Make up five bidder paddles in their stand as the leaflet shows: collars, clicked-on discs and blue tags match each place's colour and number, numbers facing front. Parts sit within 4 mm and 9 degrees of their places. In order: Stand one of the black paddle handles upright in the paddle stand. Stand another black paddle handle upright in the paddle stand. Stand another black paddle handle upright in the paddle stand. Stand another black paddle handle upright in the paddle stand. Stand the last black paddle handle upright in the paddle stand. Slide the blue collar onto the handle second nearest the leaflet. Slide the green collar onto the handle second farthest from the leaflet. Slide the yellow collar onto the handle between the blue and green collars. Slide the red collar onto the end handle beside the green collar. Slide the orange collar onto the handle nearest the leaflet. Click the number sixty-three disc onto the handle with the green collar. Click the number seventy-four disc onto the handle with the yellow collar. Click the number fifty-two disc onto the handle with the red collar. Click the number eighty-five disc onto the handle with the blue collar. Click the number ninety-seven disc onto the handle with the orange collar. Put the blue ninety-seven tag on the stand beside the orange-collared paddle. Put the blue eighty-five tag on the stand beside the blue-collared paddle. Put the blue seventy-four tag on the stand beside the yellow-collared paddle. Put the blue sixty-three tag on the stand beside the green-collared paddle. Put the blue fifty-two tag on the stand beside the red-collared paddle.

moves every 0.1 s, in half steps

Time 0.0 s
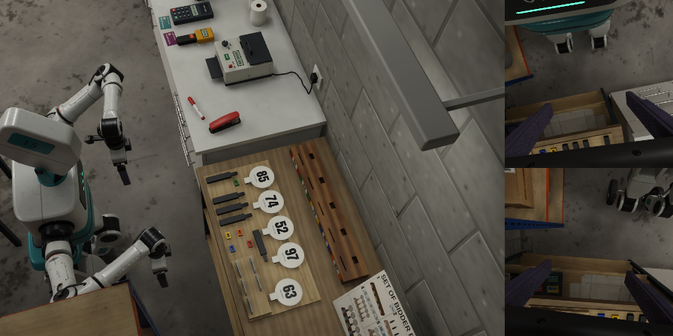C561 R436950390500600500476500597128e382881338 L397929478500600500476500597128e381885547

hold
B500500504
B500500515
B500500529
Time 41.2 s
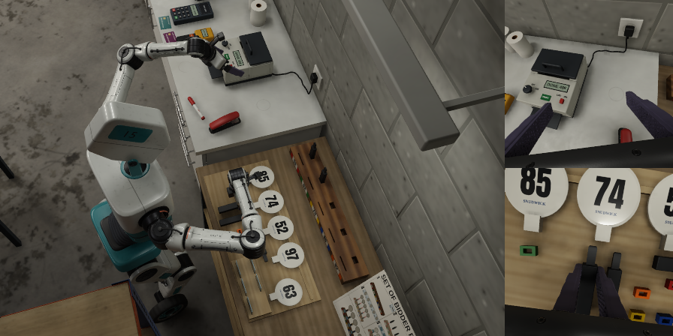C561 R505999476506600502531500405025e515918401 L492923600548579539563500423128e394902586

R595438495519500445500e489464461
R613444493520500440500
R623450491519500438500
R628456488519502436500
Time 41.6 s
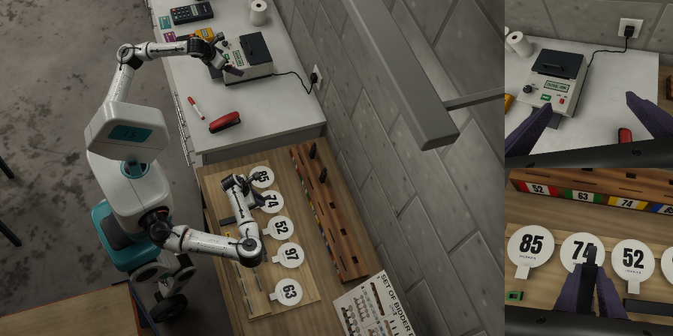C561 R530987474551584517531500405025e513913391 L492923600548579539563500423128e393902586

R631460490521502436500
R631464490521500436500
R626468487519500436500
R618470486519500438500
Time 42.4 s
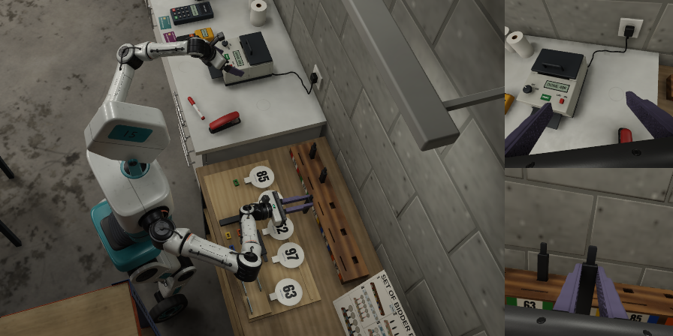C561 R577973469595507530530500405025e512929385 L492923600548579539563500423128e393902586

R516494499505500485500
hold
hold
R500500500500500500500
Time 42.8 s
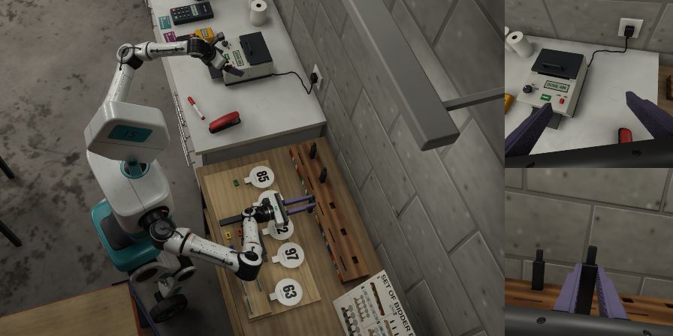C561 R579973469595500530530500405025e512930386 L492923600548579539563500423128e393902586

R502500502
R518500506
R537500510
R557502518
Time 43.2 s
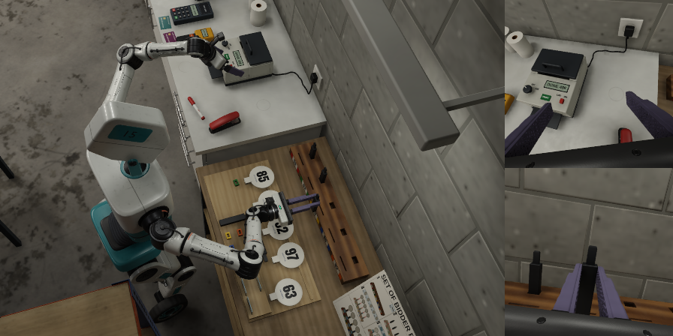C561 R584973471595500530530500405025e512931388 L492923600548579539563500423128e393902586

R571502523
R575502524e511496541
R570504521
R555504519
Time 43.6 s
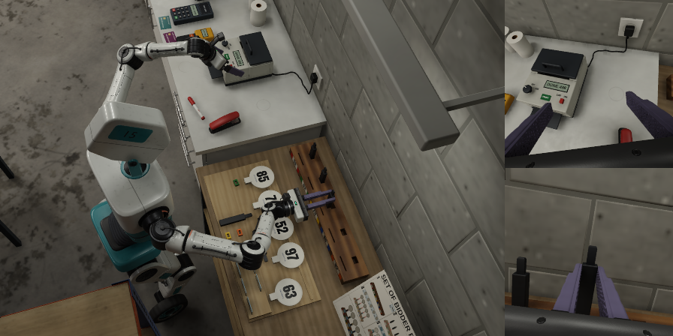C561 R598973475595500530530500405025e514931396 L492923600548579539563500423128e394902586

R538508512
R518514506
R504518501
R500522500
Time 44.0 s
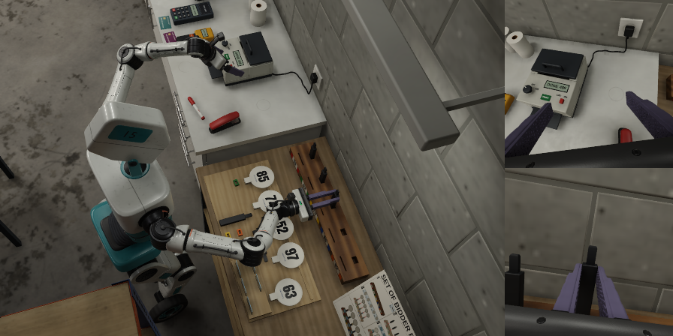C561 R604976477595500530530500405025e515933400 L492923600548579539563500423128e394902586

R500522498
R498516500
hold
R500500500
hold
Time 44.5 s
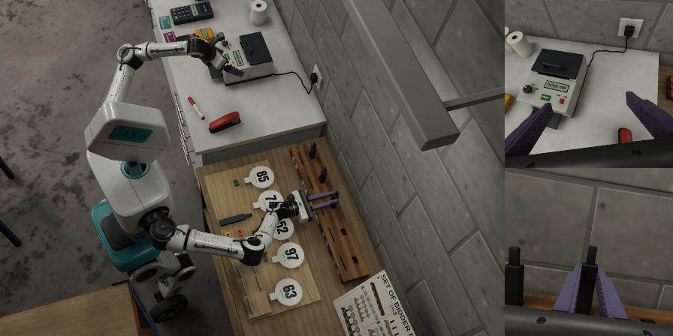C561 R604979477595500530530500405025e515935401 L492923600548579539563500423128e394902586

R500502500
R500510500
R498520500
R498522500
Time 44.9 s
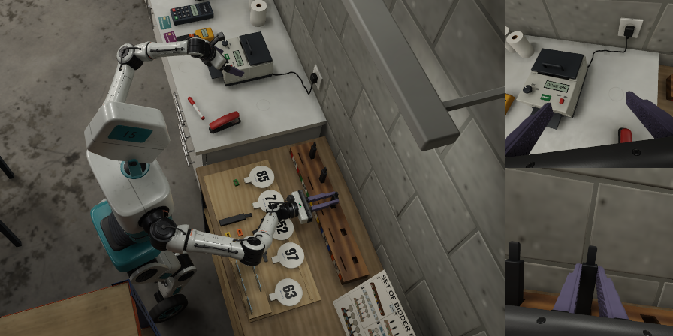C561 R604981477595500530530500405025e515936402 L492923600548579539563500423128e394902586

R500520500500498500517
R500512500
hold
hold
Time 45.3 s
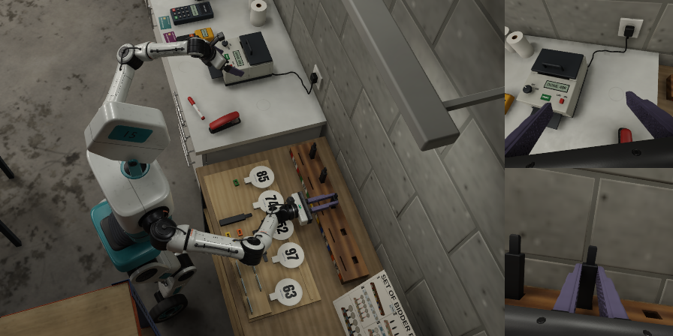C561 R604984477595500531531500405031e515938402 L492923600548579539563500423128e394902586

hold
hold
R497500497
R480498492
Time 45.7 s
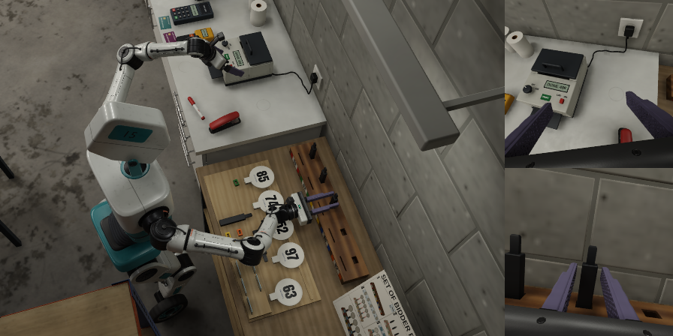C561 R603984477595500531531500405042e515938402 L492923600548579539563500423128e393902586

R460496486498502502500
R441498484497502513500e499470466
R429504485491500526500
R417514486487500542500
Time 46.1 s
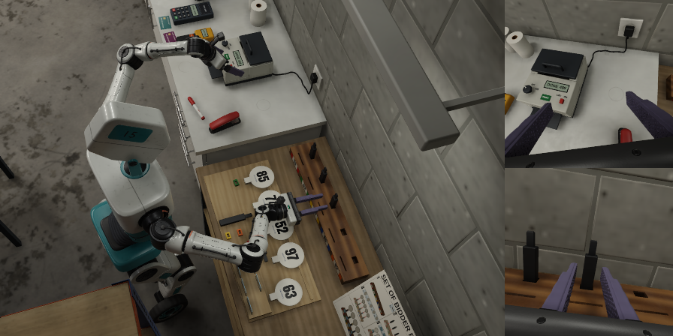C561 R591984474595511530530500405042e514932394 L492923600548579539563500423128e393902586

R405522488483500553500
R389526490482498557500
R377528488480498560500e492446475 Le500498500
R368528486480500560500
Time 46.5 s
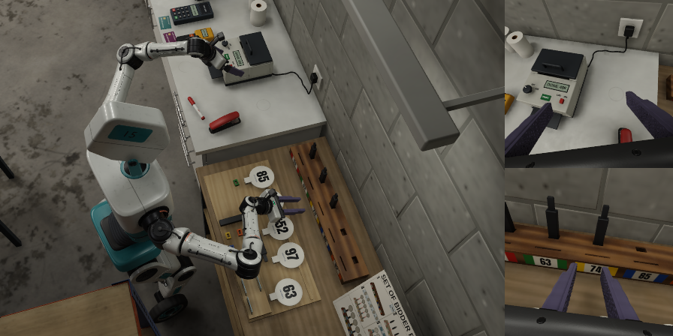C561 R568989471582551527531500405042e512921385 L492923600548579539563500423128e393902586

R364526485480500558500
R361524484480500558500
R361522482480500560500
R361520484480500560500e501472514
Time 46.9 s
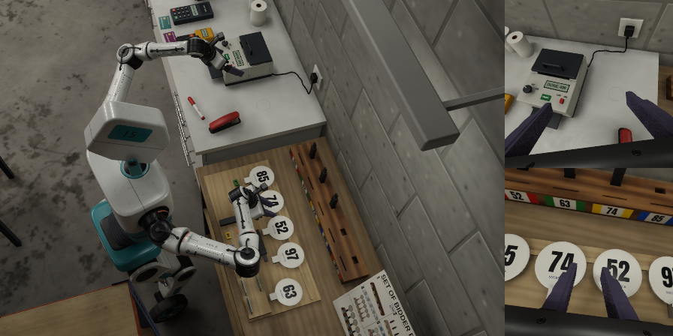C561 R534994467548586516531500405042e511914385 L492923600548579539563500423128e393902586

R368518486480500560500e503474524
R382516485480500558500
R399512487481500555500
R426506492487500544500
